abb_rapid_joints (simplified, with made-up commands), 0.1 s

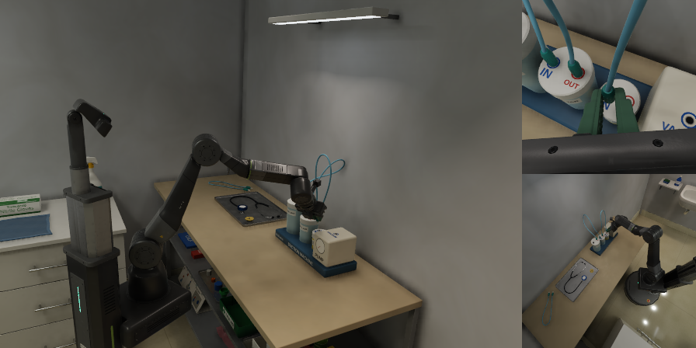R joints 44 37 62 40 53 -62, 592 -419 188, 72 2 -70, 4 -100 1, 13. Torso joints 337. Base. Camera -789 -1113 833, 78 56 -29, 59 -81 4
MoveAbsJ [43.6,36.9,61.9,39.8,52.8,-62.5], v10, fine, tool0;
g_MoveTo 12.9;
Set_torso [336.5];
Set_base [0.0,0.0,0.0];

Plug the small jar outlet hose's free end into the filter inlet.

MoveAbsJ [42.8,39.3,60.6,41.6,51.6,-63.8], v200, fine, tool0;
g_MoveTo 0.0;
Set_base [0.1,0.0,0.0];
